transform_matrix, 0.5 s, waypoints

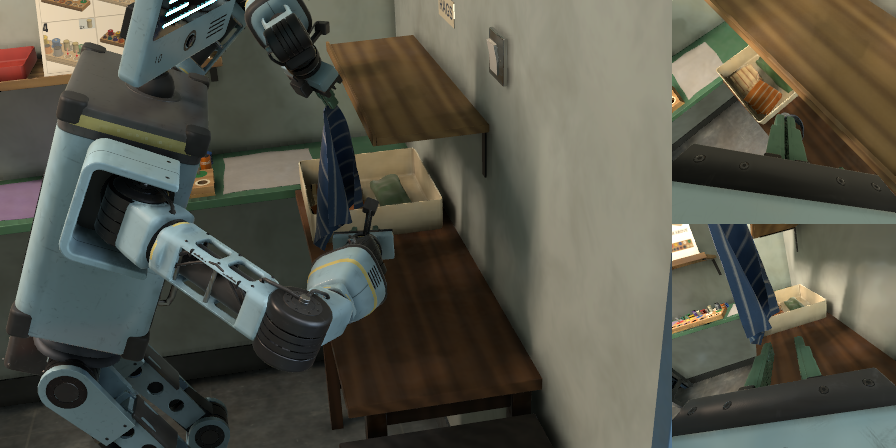R 456 -6 170, 17 96 -23, 99 -17 1, 30. L 427 178 384, 38 47 -80, 61 -77 -17, 2. Base. Camera 252 -1578 994, 8 89 -45, 99 -13 -8
right matrix: 0.031 0.985 0.169 0.456 0.228 -0.171 0.958 -0.006 0.973 0.008 -0.230 0.170; gripper: 0.030
left matrix: 0.697 0.609 0.379 0.427 0.420 -0.775 0.473 0.178 0.582 -0.171 -0.795 0.384; gripper: 0.002
base: 0.000 0.000 0.000

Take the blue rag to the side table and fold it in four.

right matrix: -0.018 0.995 -0.094 0.476 0.147 0.096 0.984 0.083 0.989 0.004 -0.148 0.171
left matrix: 0.697 0.609 0.378 0.427 0.420 -0.774 0.473 0.178 0.581 -0.171 -0.795 0.384
